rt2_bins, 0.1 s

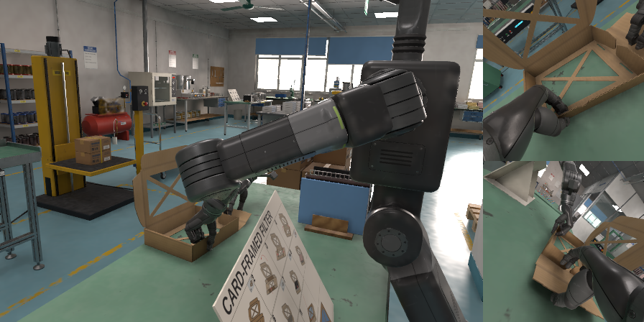R 488 -198 30, 4 38 -93, 11 92 38, 60, tips 15 10 124, 23 84 126, 6 84 125, -10 40 66, -21 39 60. L 456 47 17, -16 -10 -98, -99 5 16, 0, tips 13 -39 124, 21 -49 124, 7 -50 123, -10 -43 56, -22 -41 51. Base. Camera -6 855 502, 40 -89 -23, -91 -41 4

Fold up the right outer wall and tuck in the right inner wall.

0 132 132 135 127 128 128 101 128 128 128 128 128 128 128 128 128 128 128 128 128 128 128 128 128 128 128 128 128 255 128 128 128 128 128 128 128 128 128 128 128 128 128 128 128 128 128 128
